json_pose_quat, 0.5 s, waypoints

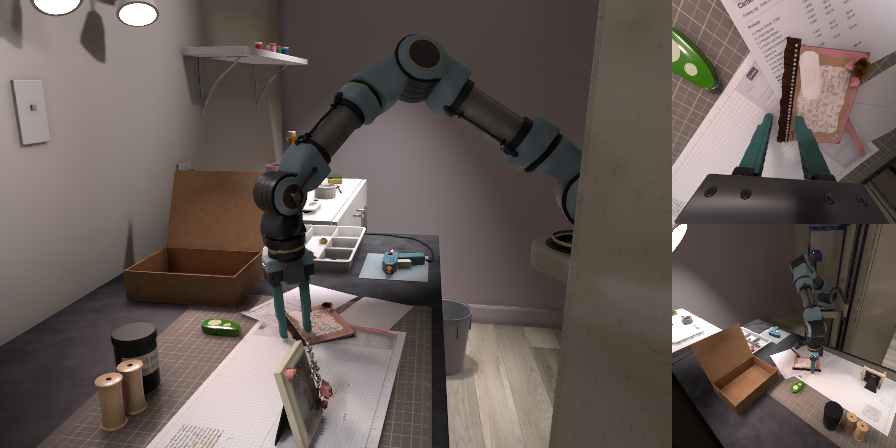R 712 -230 781, -8 1 -100, -100 -1 8, 33. Camera 949 588 1192, -35 -90 -25, -93 36 0
{"arm": {"position": [0.712, -0.230, 0.781], "rotation": [0.025, 0.710, -0.703, -0.030], "gripper": 0.033}}

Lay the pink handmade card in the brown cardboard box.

{"arm": {"position": [0.712, -0.230, 0.777]}}
